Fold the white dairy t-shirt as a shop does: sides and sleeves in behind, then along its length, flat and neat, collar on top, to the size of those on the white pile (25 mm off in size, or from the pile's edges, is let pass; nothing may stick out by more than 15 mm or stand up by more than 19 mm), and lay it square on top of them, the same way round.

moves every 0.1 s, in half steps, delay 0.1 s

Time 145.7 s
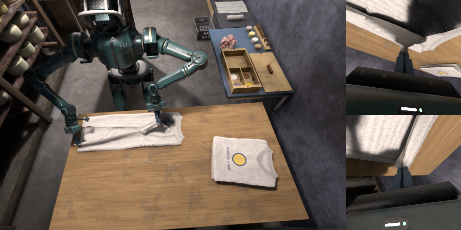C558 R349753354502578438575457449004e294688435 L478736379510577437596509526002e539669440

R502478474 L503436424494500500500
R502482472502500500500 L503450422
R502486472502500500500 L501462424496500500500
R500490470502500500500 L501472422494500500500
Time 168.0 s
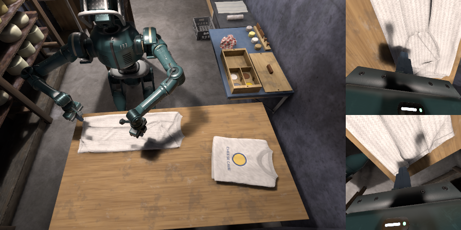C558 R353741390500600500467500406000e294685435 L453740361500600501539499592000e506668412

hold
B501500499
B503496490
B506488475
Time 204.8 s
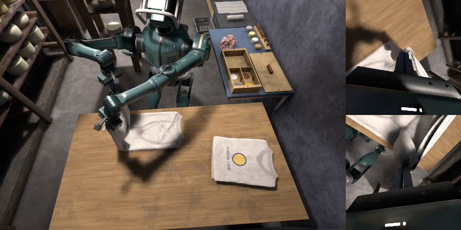C558 R417691411488599500435492425004e366653456 L420695350461592498430472566002e495657402

hold
hold
L500500500
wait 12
R515502500499500504500e510486489 L515500500
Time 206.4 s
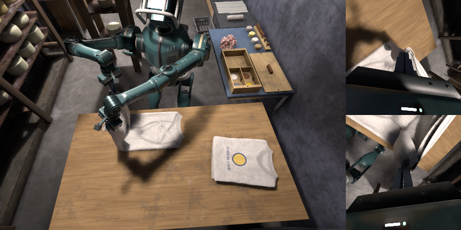C558 R417691410488599500435492425004e366653456 L420695350461592498430472566002e496657402

R532504502500500506500e520470480 L529502500501500502500
R542504501500500508500e527462476 L541502499501500504500
R542504501500500508500e531460475 L540504502501500504500
R540504502500500508500e532468471 L536504503501500504500
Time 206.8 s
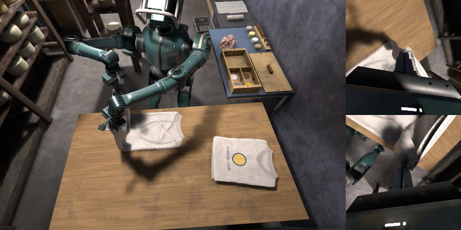C558 R422692411484599500435489425004e370647452 L425696350460592498431471566002e508656393

R540504502500500508500 L538504502501500504500
R542504501500500508500 L540504502501500504500
R542506501498500507500 L539504500501500504500
R540516502499500504500 L537516500501500504500
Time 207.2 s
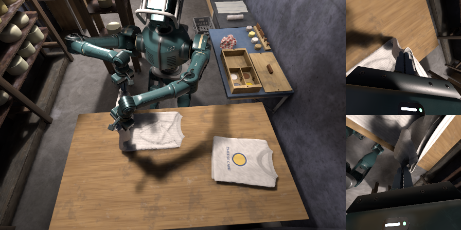C558 R431693411477597500436485425004e377642445 L433697350457590498431469566002e522656388

R540532502499500504500 L536528503499500504500
R542540501501500504500 L536536503499500504500
R542542503501500504500 L537536500502500506500
R540542502 L537538500502500506500
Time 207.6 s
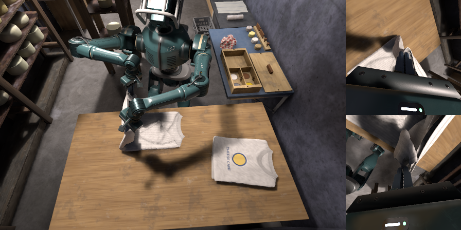C558 R440699411474596499437482425004e385642437 L441702351454589498432467566002e534658385

R540540502499500502500 L535538501499500504500
R540540502499500504500 L536538503499500504500
R540540502 L538536502501500504500
R542542501501500502500 L537536500502500506500
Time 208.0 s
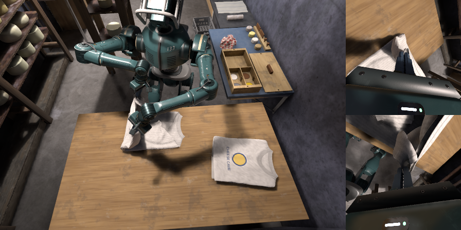C558 R449708412471596499437480425004e393645429 L449711351451587498433464566002e545663383

R540542502499500504500 L535538501
R540540504e550510472 L536538503499500504500
R542540503499498502500 L538536502500500506500
R542540501499500504500 L537536500500500506500
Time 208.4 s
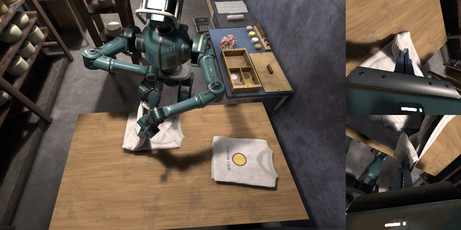C558 R458717412468595499438478425004e404648422 L457719351448585498435462565002e554668384

R540540502 L535536501499500504500
R540540502501500502500 L536536503501502504500
R540540502501500504500 L536536503502502506500
R540540502 L537538500500500506500
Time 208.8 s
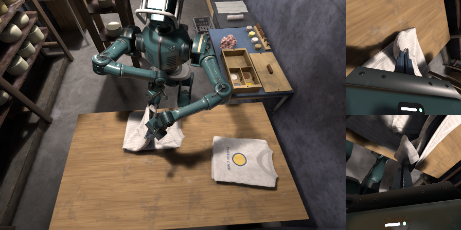C558 R467726412465594499438476425004e415652417 L466727352445583498436460566002e563673385

R540540502499500502500 L535536501
R528526503 L523524500501500502500
R511510501 L509510502501500502500
L502500499
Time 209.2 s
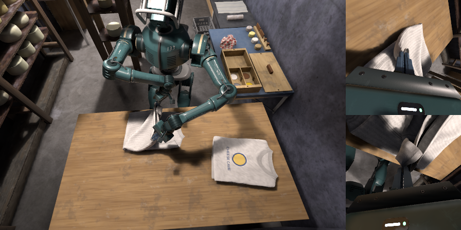C558 R475734413463593499439475425004e425657414 L473734352442582498438458566002e570677388

hold
hold
hold
hold
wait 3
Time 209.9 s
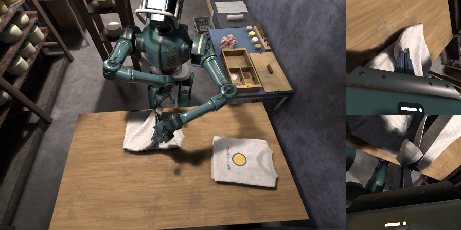C558 R475734413463593499439475425004e425658414 L473734352442581498438458566002e570677388

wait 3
R513512501501500502500 L513512501501500502500
R525524501499500504500 L525524501499500504500
R532528502 L531528500500500506500
R532528502501498502500 L529526500500500506500
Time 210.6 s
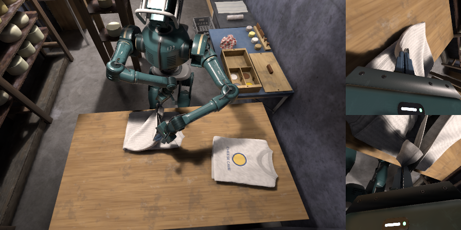C558 R478737413462592498440473425004e428659414 L476738352440580497439457566002e573679389

R528528503501500502500 L528526503500500506500
R529528500499500504500 L530528502500500506500
R531528500 L529528500500500506500
R530528502501500502500 L531528500502500506500
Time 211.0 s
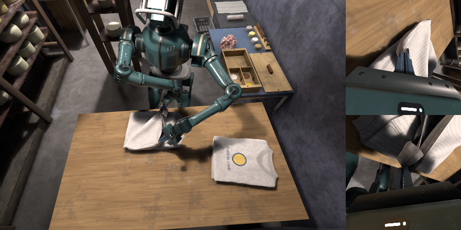C558 R484743413459591498440472425004e437664413 L483743352437577497441454566002e579683392

R528528503501500502500 L529526500502500506500
R530528502499500502500 L529526500500500506500
R532528502499500502500e533534506 L530528502500500506500e513512509
R529526500e524544506 L529526500499500504500e518510514
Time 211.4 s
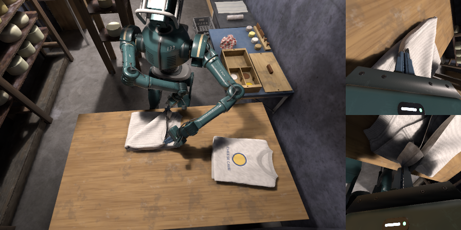C558 R491750413457590498441471425004e445669413 L489749353433574497443451566002e584687396

R516516500e511528503 L516516500
Re504510501
hold
R500500500500500500500 L501500502
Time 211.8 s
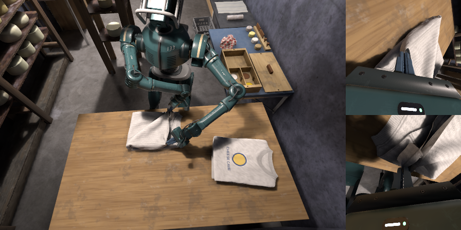C558 R494753413457590498441470425004e448675414 L492752353432573497444451566002e586688398

hold
hold
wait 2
L500500500501500502500
hold
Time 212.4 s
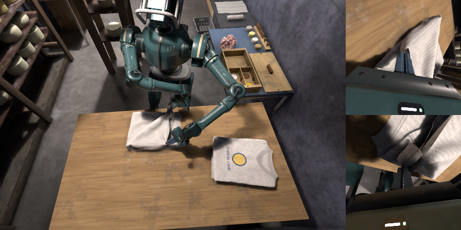C558 R494753413457590498441470425004e449675414 L492752353432573497444451566002e586688398

hold
hold
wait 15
R502500499501492502500 L502500499496508501500
R502502499503482505500 L502500501493514504500
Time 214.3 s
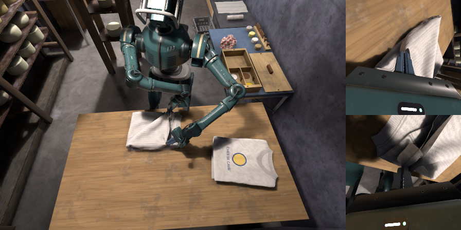C558 R494753413457590498442470424004e448675414 L492752353432573497445450567002e586689398

R502502499503478505500 L505502503489518505500
R504502499503476505500e507512502 L505504503489518505500
R503502497503476505500e505526503 L504502501489520505500
R503502497503474505500e499526502 L504502501487522506500
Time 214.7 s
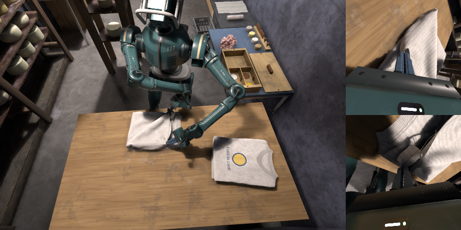C558 R494753413454588493457470415004e451676415 L493753353429570501456454577002e587691399

R503502497502474506500e503526503 L505502503485522506500
R504502499502472506500e501528504 L505504505487524506500
R504502499503470505500e501526504 L506502500488524507500
R503502497504470507500e499524504 L505502503486526508500
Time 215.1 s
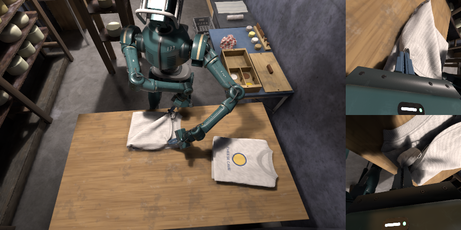C558 R495753413452587485477471407004e451682415 L494753354427568507473461588002e587694400

R503502497504470507500e501520504 L507502502485526506500
R503502497504470507500e501518504 L507502502485526506500
R503504497504470507500e501516504 L507504504485526506500
R503504497504468507500e503512503 L505504503485526506500
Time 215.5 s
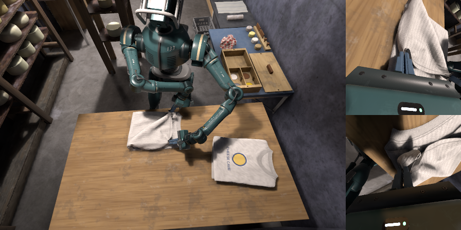C558 R496754412452585477500473404004e451686416 L496754354425565514493470595002e585696400

R504504499504468507500e501508502 L505502503485526506500
R504502499504470507500 L505504503485526506500
R503502497504470507500e498502501 L507502502486526508500
R503502497503470505500 L507502502486526508500
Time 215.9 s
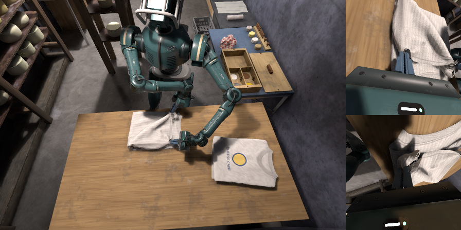C558 R497755412454583468524477406004e452688417 L497754355426563522513482597002e583698399

R504504499505472505500e496500499 L505502503485524506500
R503502497504472507500 L505502503485522506500
R503502497504472507500 L505504503487522506500
R503502497503474505500e498496499 L505504503489522505500
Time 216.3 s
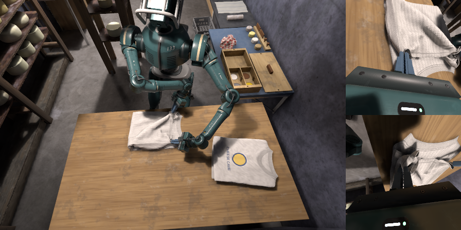C558 R497755411458582461546482413004e451688417 L498755356427562528531493595002e581700399

R502504499503476505500 L505502503489522505500
R502504499503476505500 L505500503487520506500
R504502499503478505500 L504502501489518505500
R504500499503482503500 L504502501490516503500
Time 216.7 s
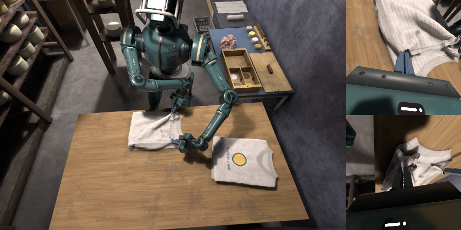C558 R498756411463581456562486423004e451686416 L499755356429562534546503589002e578700398

R501500498501488502500 L502500501494510502500
hold
hold
hold
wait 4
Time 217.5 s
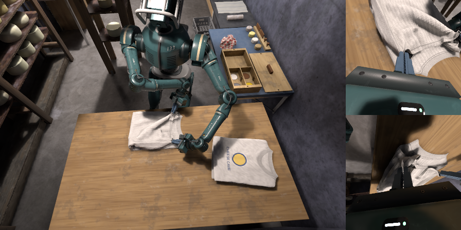C558 R498756410465581454567488427004e451685416 L500755356431562536551507586002e577701397

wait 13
R503504503e501510502 L503506497
R503508505e501518504 L509510495
R506508507e502524506 L511512495
R506508507e502524506 L511510495
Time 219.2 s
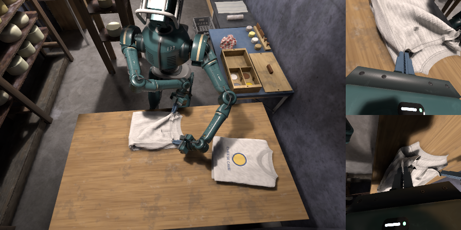C558 R499757411465581454567488427004e451687416 L501757356431562536551507586002e577701397

R506510507e502522506 L509510495
R506508507e502518506 L509510495
R503504503
R501502502
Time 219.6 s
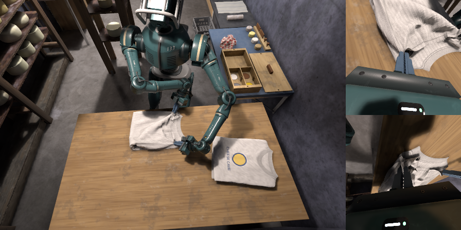C558 R500759412465581454567488427004e451692418 L503759355430562536551507586002e576702397

L500502500
hold
hold
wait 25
R500500500500500500512 L500500500500500500515
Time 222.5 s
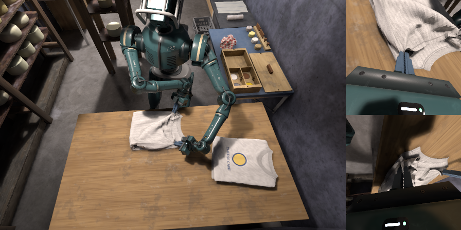C558 R500759413465581454567488427004e451692418 L503759355431562536551507586002e576702397

hold
hold
hold
R500500500500500500510 L500500500500500500510
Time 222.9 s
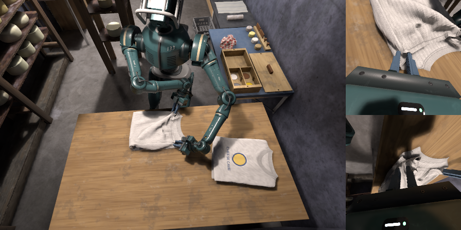C558 R500759413465581454567488427016e451692418 L503759355431562536551507586017e576702397

hold
hold
hold
R502498501 L503498497
R508492506e501514504 L511494495
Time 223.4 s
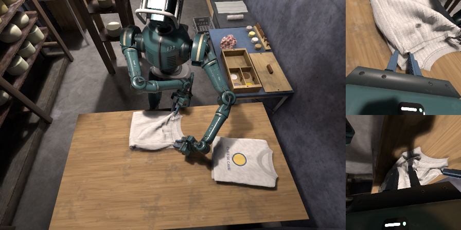C558 R500759413465581454567488427026e451692418 L503759355431562536551507586027e576702397

R511486511e500526508 L516490491
R512484513500500500503e503526510 L518488491
R509484512505500497500e493522506 L518486491497502497500
R506482507513496486500e470510498 L515482494491504488500
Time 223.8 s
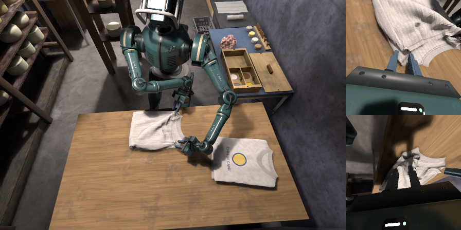C558 R502756415465582454567488427029e452696419 L506757353431562536551507586027e577701397

R502478501519492478500e450500491 L513476494486506479500
R501478502522492475500 L511474495485508475500
R501478504524492473500 L512476497485508475500
R501478502524492473500 L512476497485508475500
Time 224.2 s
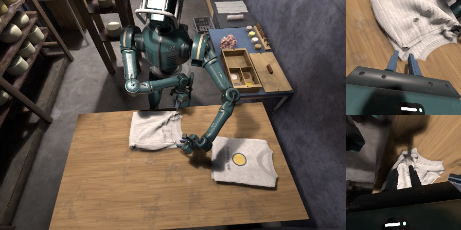C558 R503751416481592466569487428029e443697418 L509752352443576532556507582027e580695396

R501478502522492475500 L512476497486508477500
R501478502522492475500 L512476497486508477500
R502478501522492475500 L514476496485508475500
R502478501524492475500 L511476495485506475500
